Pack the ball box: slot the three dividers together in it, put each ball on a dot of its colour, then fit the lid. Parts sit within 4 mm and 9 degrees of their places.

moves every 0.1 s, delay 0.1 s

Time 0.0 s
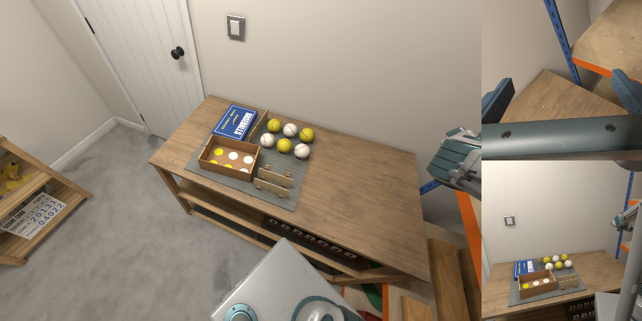C555 R634583311584541536530520407110e546518222 E549554

hold
E510505
E536517
E568533
E594545
E600549
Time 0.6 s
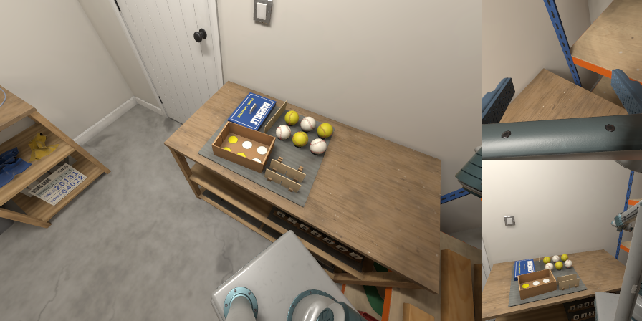C560 R647581282589541517509520403110e542516214 E561560

E585541
hold
hold
hold
hold
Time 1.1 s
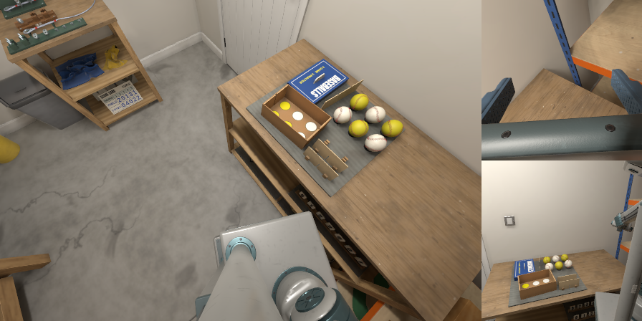C569 R655579239591541490480520404110e535514204 E578569

hold
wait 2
B499500501
B496500509
B490500522
B483499537
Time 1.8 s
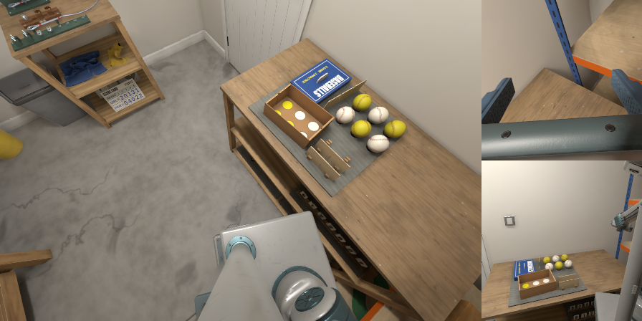C569 R655579239590541490480520404110e534514204 E578569

R498499501 B477499550
B472498560
B468498568
R499500500 B464498574
B463497577
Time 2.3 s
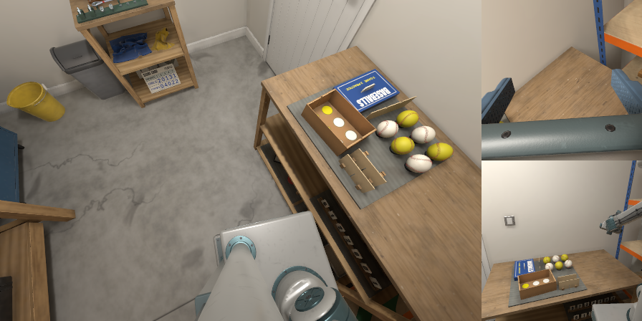C569 R655579239590541490480520404110e534514204 E578569

R500500500 B462497579
B463497577
B465498571
B469498566
B473498558
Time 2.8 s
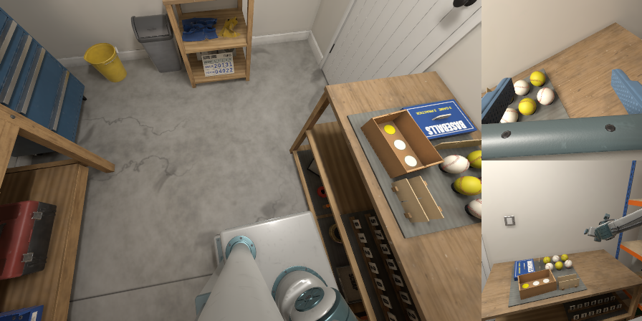C569 R655579239591541490480520404110e535514204 E578569

B478499547
R500500499 B484499533
B490499519
R502500499 B497499509
R502500499 B505499510
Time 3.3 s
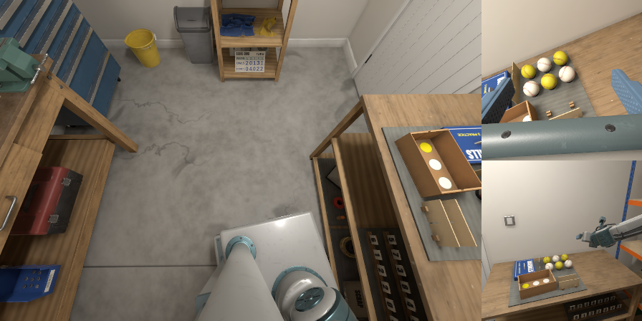C569 R655579239591541490480520404110e535514204 E578569

B513500523
R501501501 B520500542
B526501558
B532502568
B536502576
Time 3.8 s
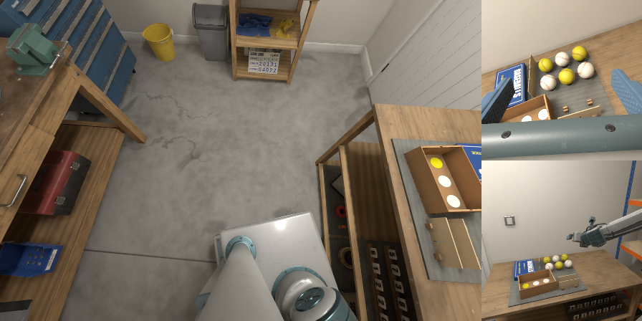C569 R655578239591541490480520404110e533514204 E578569

R500500501 B538503579
B538503580
B537503578
R500500500 B534503571
B530502562
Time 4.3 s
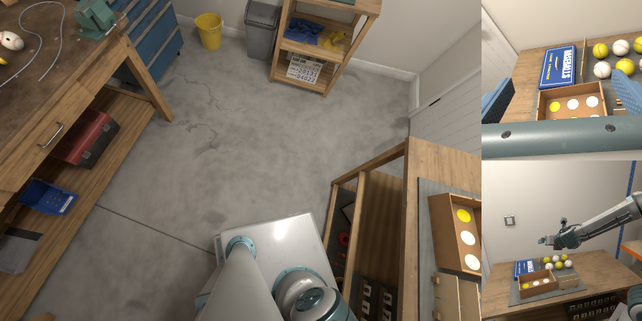C569 R654579239590541490480520404110e534514204 E578569

B524502549
B517501533
R500500499 B510501518
R500500498
hold
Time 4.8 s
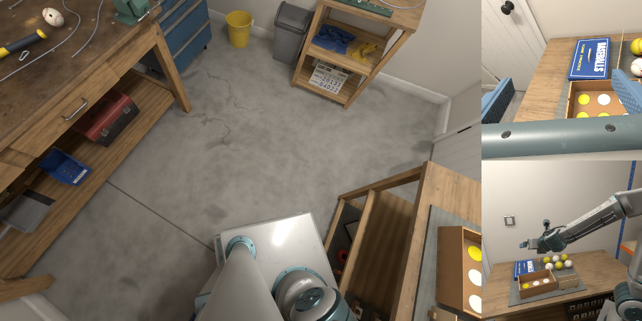C569 R655579239590541490480520404110e535514204 E578569

hold
hold
R500500500
hold
hold
hold
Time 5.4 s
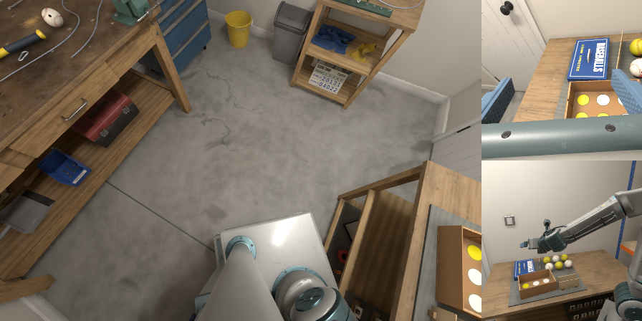C569 R655579239591541490480520404110e534514204 E578569

E499500
E488497
E466492
E437485
E407477
E380470
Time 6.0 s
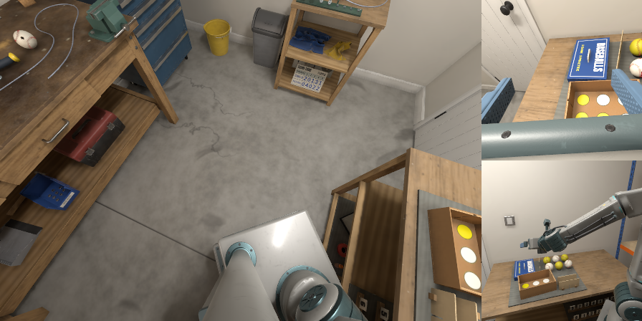C566 R651579270591541509500520402110e540515211 E566566

E357464
E340460
E329457
E326456
E330457
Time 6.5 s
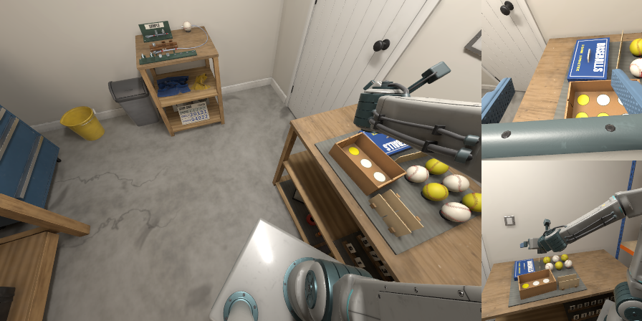C554 R578583367556541572572520433110e545518246 E519554

E342460
E360465
E383471
E412478
E444486
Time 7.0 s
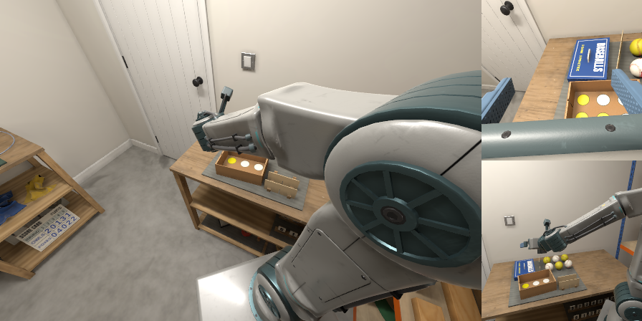C544 R469586384494541591598520497110e524522271 E478544

hold
hold
hold
hold
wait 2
R504506509499499500500
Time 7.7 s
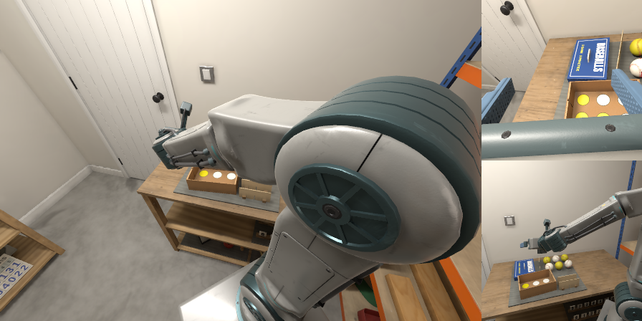C542 R454587380485541590598520507110e519522273 E472542

R508512520
R513520533498498499500
R516525541497498498500
R518528545497497498500
R519529546496498498460
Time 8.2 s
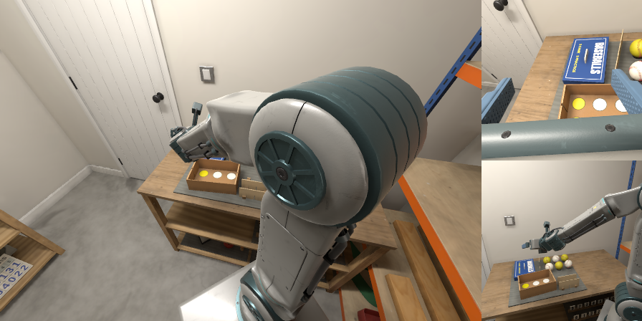C542 R460595394484545588598519509110e511522284 E472542

R520530545495498498460
R519530545495499498460
R520530545495500498460
R519530546494501498476
R519531545494502497500
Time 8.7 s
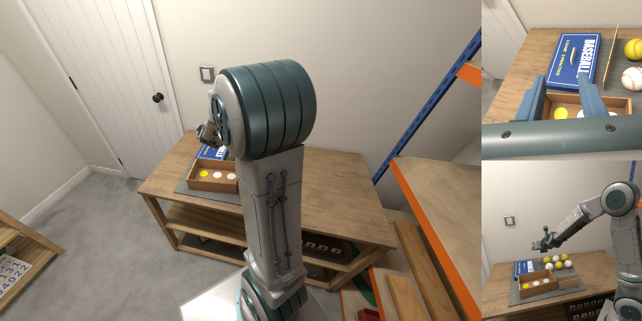C542 R468610416483552584598517509030e503526301 E472542

R519532545494503497500e496519547
R519532544494504497500
R519531544494505497500
R517532544494506497500
R516532544494508497500
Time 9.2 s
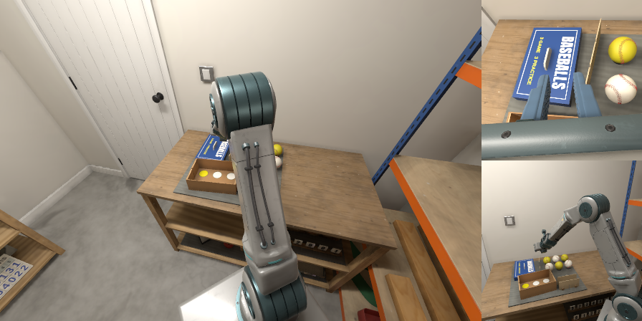C542 R479628441492563577599512500026e494540329 E472542

R517533545495509497500
R515532544496509497500
R514533543497510497500
R513533541497510497500
R510533535498510497500
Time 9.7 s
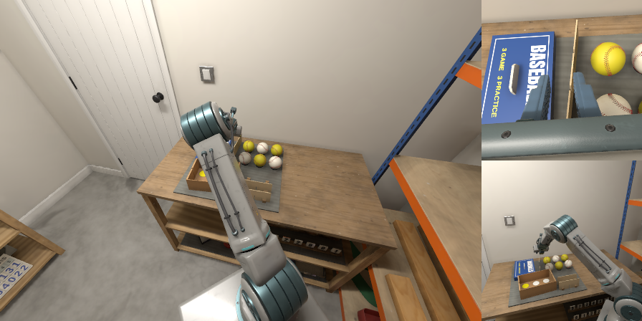C542 R488646464508570571598506483026e473568347 E472542

R508532528498509497500
R504527517498507497500
R503520509498506498500
R502512503499504499500
R501507501
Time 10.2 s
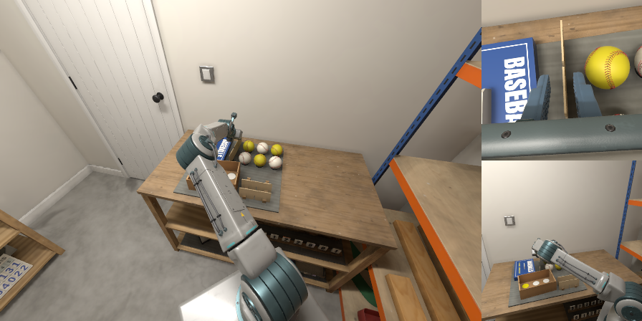C542 R492660475520573566595501470026e466590354 E472542

hold
hold
hold
R500508500500500501500
R499517500
R500523499500500502500
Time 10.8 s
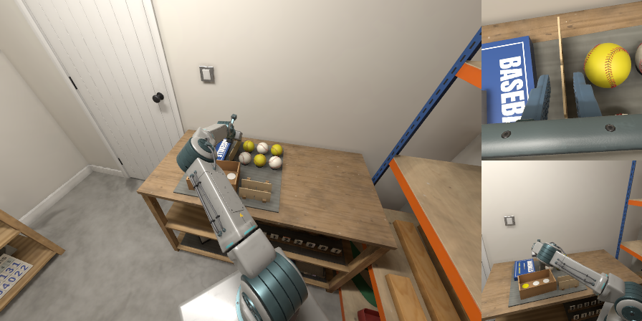C542 R492663475520573565595501469026e466592355 E472542

R500523499e504506504
R500520499e504506504
R499515500
R499509500
hold
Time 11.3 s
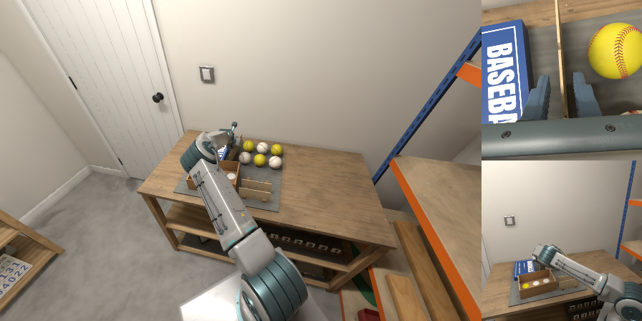C542 R491673475519573566595502469026e467595356 E472542

R500501500
R500500500500500500474
hold
hold
R500501500
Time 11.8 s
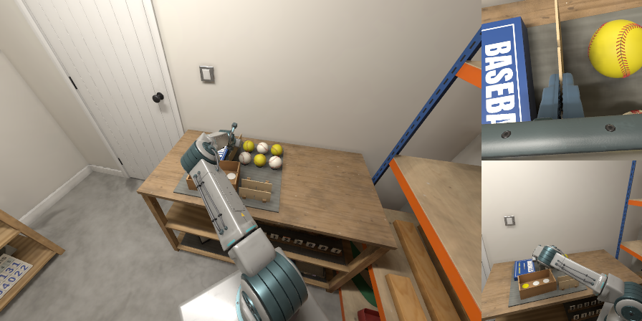C542 R491673475519573566595502469002e467595357 E472542

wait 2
R500488500
R500476500500499500500
R499468500500493500500
R498469499500486500500
R498471497500482500500
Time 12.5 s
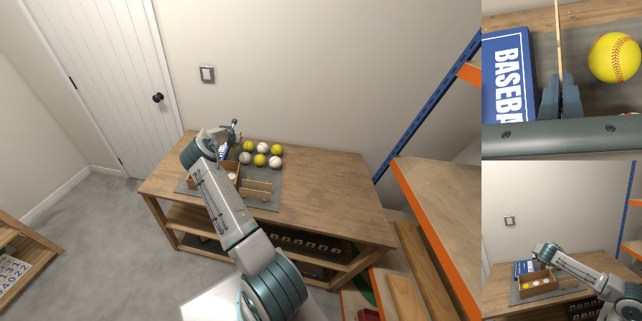C542 R491664475515573567597502476002e472585355 E472542

R496472495500480500500
R494475492500480500500
R493477491500480500500
R492480488500480500500
R491483486500480500500
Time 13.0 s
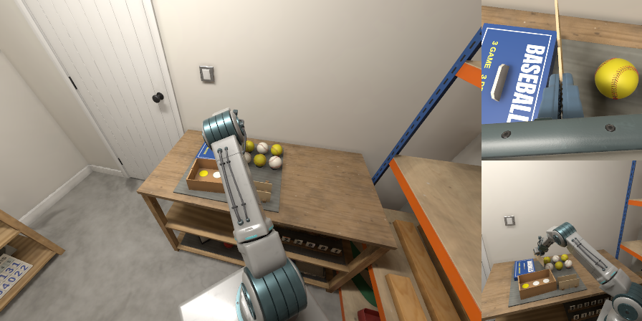C542 R488651471492573568599502510002e494565354 E472542

R491486483500480500500
R490489481500480500500
R489491479500479500500e540487495
R488494477500479500500
R489497475500480500500
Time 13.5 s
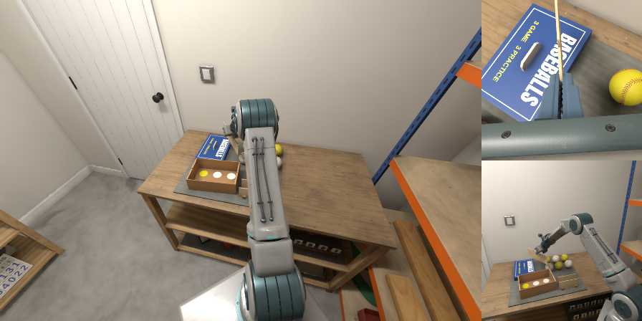C542 R482645462468572561589501545002e514556351 E472542

R487499472500480500500
R486502469500480500500
R486504468499480500500
R487506467499480500500
R486507466500480500500
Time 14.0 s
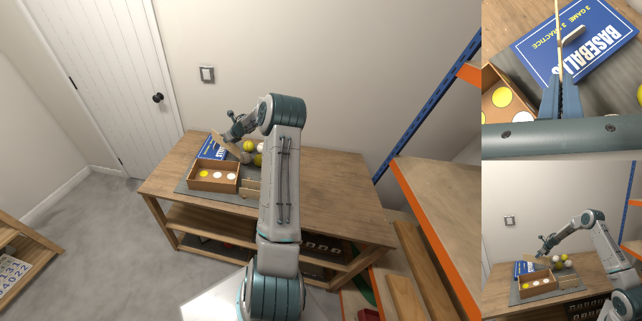C542 R476645446449572547568501573002e525554348 E472542

R486507465500480500500
R486506465500480500500
R486506466500480500500e511501499
R488507466500481500500e510502499
R489506469499482500500e506501500
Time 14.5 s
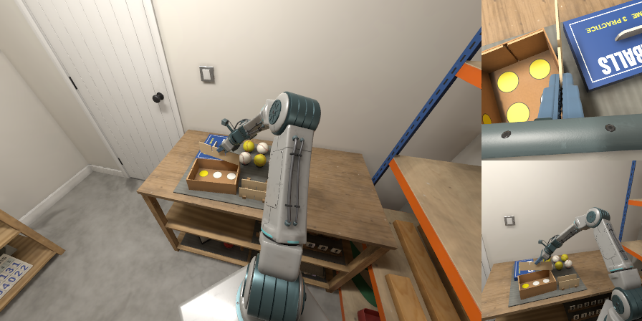C542 R468648428436572526538500593002e531553346 E472542

R489505472499484500500e503501500
R492503479500488500500
R495503485500492500500
R497501491500495500500
R497501495500497500500
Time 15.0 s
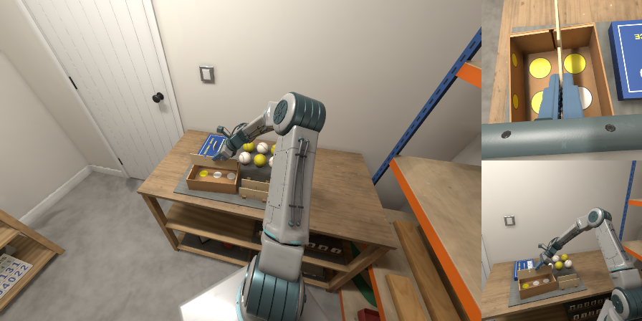C542 R464650417432572511516500599002e532554346 E472542

hold
R500500499
hold
hold
R502505500500499500500
R503511499
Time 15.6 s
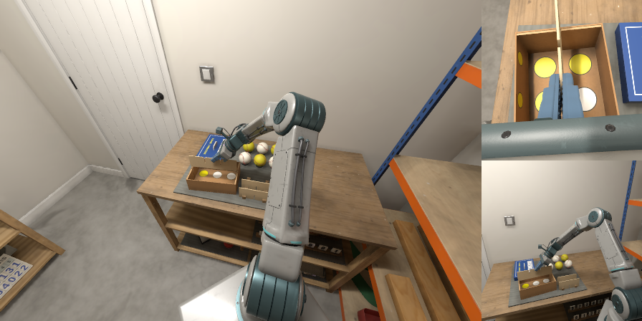C542 R464650416432572510514500599002e532554347 E472542

R502514499500499500500
R501516499
R500523499
R500531500
R500533500
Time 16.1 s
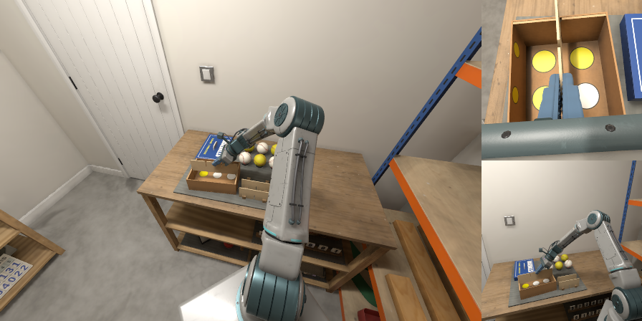C542 R465660415432572509513500599002e534560352 E472542

R500529500500500499500
R500521500e497511509
R500514500e495507506
R500507500e497503503
Re499501501
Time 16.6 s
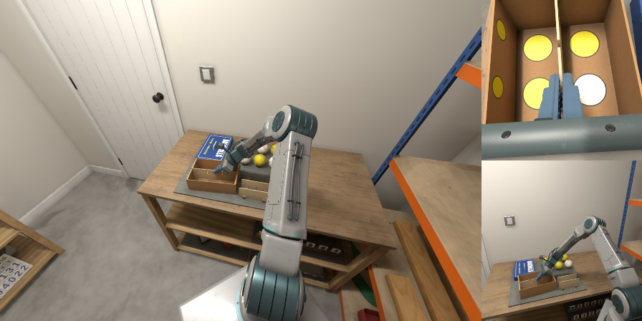C542 R465672415432573509513500599002e534566356 E472542

hold
hold
R500500500500500500518
hold
hold
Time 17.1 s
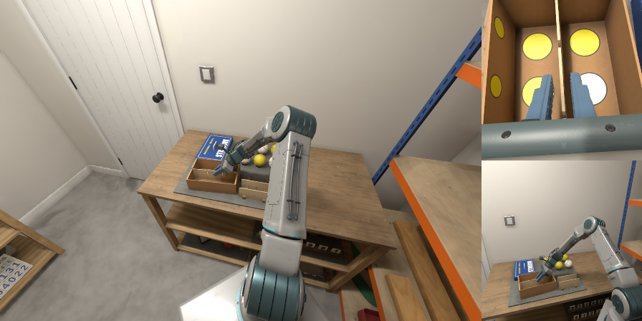C542 R464672415432573509513500599020e534566356 E472542

hold
R500493500
R500482500
R508473497500501500500
R523470492500502499500
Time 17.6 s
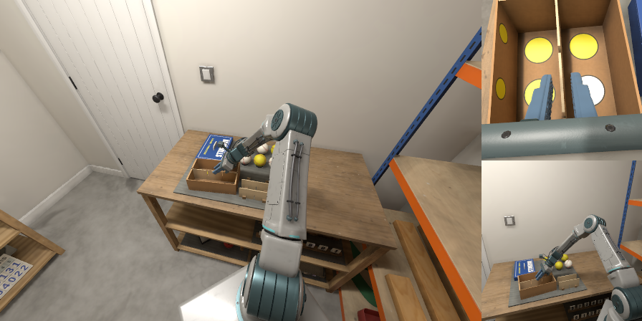C542 R465667415432573509513500599020e533564354 E472542

R538476486499503498500
R549488482499504498500
R554498480499504498506
R556501480500503498500
R552501481500502498500
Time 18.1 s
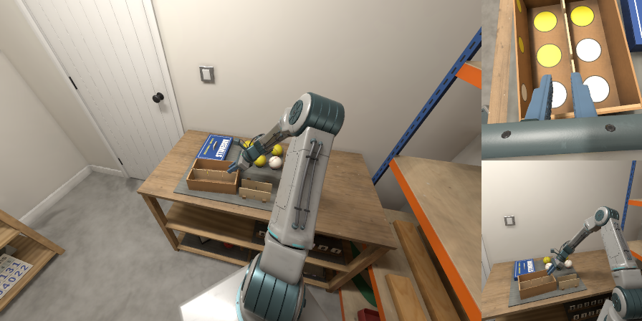C542 R490660406435575513520500598026e543551340 E472542

R546501483499502498500
R537501486499502498500
R528500490500502499500
R518500493
R511501496
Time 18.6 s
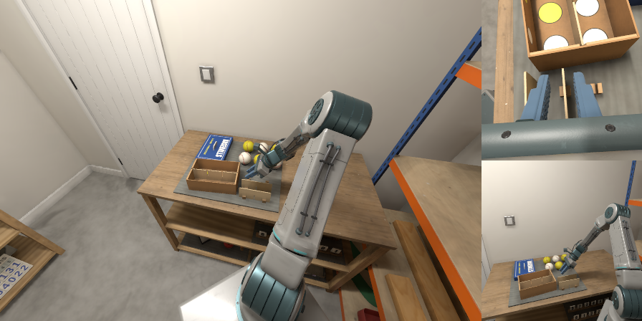C542 R508660400437577515523500597026e549548334 E472542

R505501499
hold
hold
hold
R500508501
R500517501499500500500e508512509
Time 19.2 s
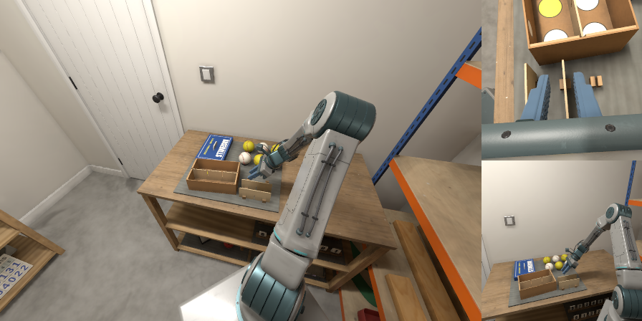C542 R509660399437577515523500597026e550548333 E472542

R501523501499499500500e510516512
R501523501e509516512
R500520501e507514510
R500516500
R500509500
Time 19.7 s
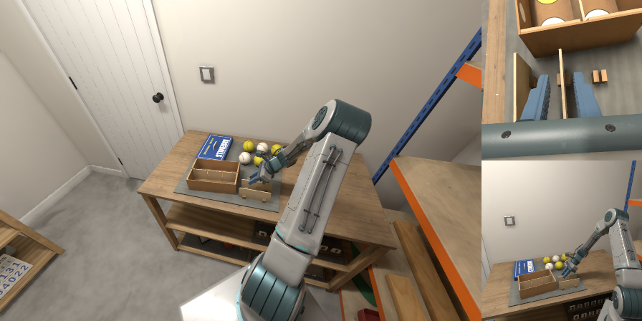C542 R509671400437577514522501598026e554556339 E472542

R500504500
hold
hold
R500500500500500500474
hold
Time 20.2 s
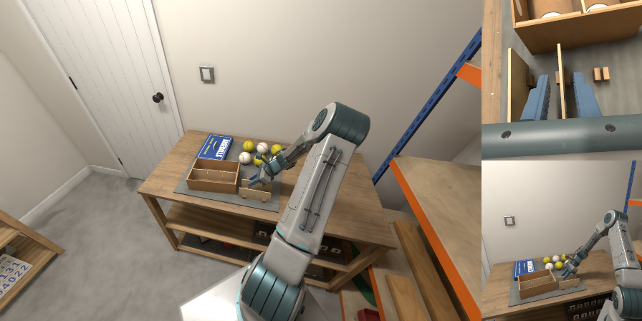C542 R509673400437577514522500598026e555557340 E472542

hold
hold
hold
hold
R500489500
R500478500500501500500
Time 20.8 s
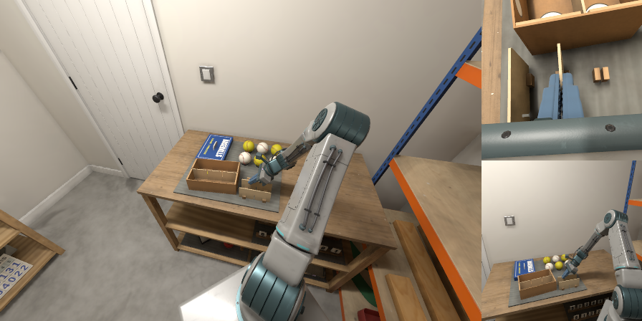C542 R509672400437577514522501598002e554556339 E472542

R500469501500507500500
R499467502500513500500
R498467504500516500500
R497469505500518500500
R495472506500519500500
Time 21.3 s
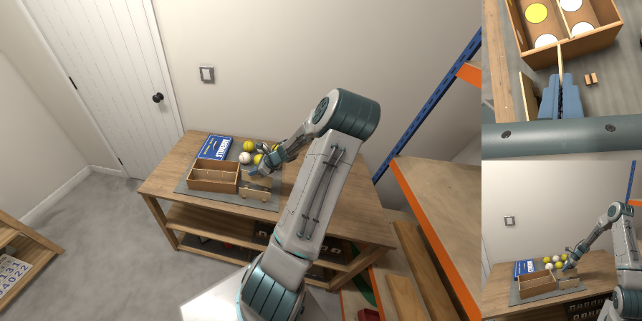C542 R508655401442577527543501590002e548543328 E472542

R495475506500519500500
R493477507500518500500
R491480508500518500500
R489483508500518500500
R489486508500519500500
